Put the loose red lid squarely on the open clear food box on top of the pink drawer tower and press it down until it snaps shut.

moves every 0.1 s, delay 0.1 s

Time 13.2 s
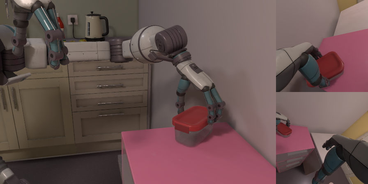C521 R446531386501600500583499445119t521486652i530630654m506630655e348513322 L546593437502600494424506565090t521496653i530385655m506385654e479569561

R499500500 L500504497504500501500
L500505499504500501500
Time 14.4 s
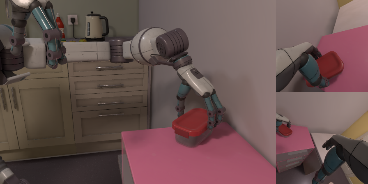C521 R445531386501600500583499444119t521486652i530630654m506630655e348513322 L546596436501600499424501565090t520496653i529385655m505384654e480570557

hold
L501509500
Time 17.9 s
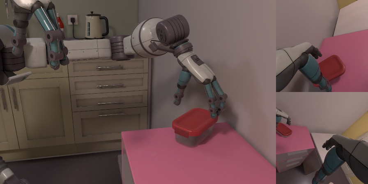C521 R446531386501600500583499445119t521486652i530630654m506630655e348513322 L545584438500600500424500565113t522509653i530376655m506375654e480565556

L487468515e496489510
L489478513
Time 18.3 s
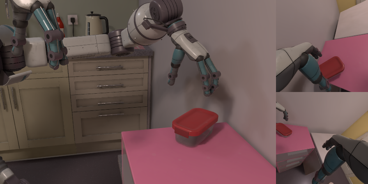C521 R446531386501600500583499444119t521486652i530630654m506630655e348513322 L540570444500600500424501565113t522509653i530376655m506375654e479560560

L500501499
hold
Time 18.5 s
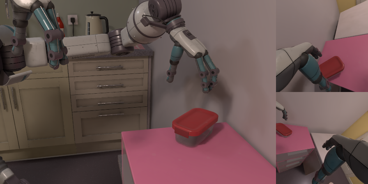C521 R446531386501600500583499444119t521486652i530630654m506630655e348513322 L539568444500600500424500565113t522509653i530376655m506375654e479560560

hold
L500500500
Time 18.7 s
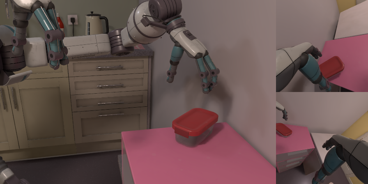C521 R446531386501600500583499445119t521486652i530630654m506630655e348513322 L539569444500600500424500565113t522509653i530376655m506375654e479560560

hold
hold
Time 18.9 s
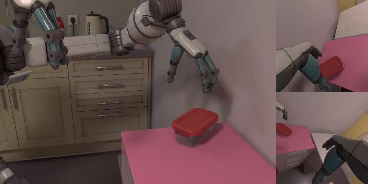C521 R446531386501600500583499445119t521486652i530630654m506630655e348513322 L539569444500600500424500565113t522509653i530376655m506375654e479559560

hold
hold
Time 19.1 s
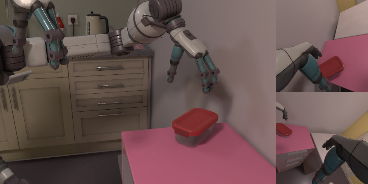C521 R446531386501600500583499444119t521486652i530630654m506630655e348513322 L539569444500600500424500565113t522509653i530376655m506375654e479559560

hold
hold
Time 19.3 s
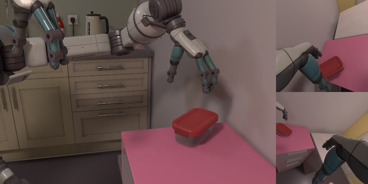C521 R446531386501600500583499444119t521486652i530630654m506630655e348513322 L539569444500600500424500565113t522509653i530376655m506375654e479559560

done
